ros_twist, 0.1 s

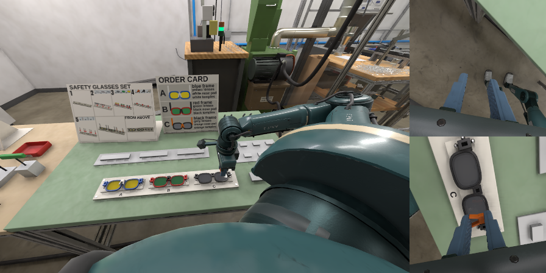R 291 -307 63, 1 2 -100, 83 -56 0, 21. L 461 324 131, 0 0 -100, -9 -100 0, 32. Base. Head -40 42. Camera 94 -53 525, 57 -47 -67, -64 -77 0

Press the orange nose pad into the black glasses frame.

right_twist: {linear: {x: 0.052, y: 0.081, z: -0.043}, angular: {x: 0.00, y: 0.00, z: 0.00}}
right_gripper: {position: 0.011}
left_twist: {linear: {x: 0.000, y: 0.000, z: 0.000}, angular: {x: 0.00, y: 0.00, z: 0.00}}
left_gripper: {position: 0.032}
cmd_vel: {linear: {x: 0.000, y: 0.000}, angular: {z: 0.00}}
head: {pan: 0.00, tilt: 0.00}
